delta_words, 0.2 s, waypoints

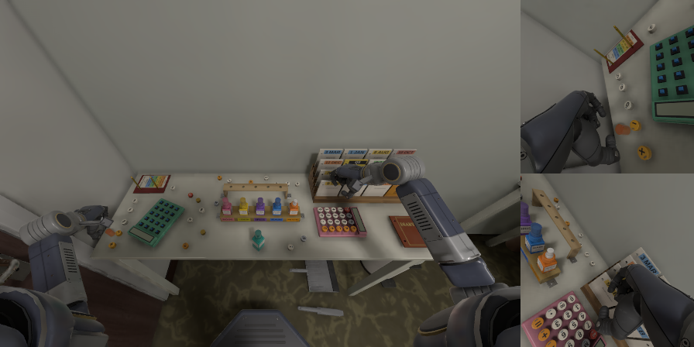R 281 541 407, 0 100 0, -42 0 91, 15, tips 18 25 107, 17 67 108, 7 44 74, -10 41 66, -21 39 60. L -566 637 312, -20 98 -5, 22 0 -98, 21, tips 17 -22 107, 17 -72 108, 7 -43 74, -10 -41 66, -21 -39 59. Base. Head 0 48. Camera 694, 0 74 67, 100 0 0

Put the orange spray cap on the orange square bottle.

R right 0 open 1t500500500i500500500m500500499r500500500l500500499 L left 5 down 19 near 1 ccw 2t500500500i500500500m500500499r500500500l500500500 B500500500 E500500
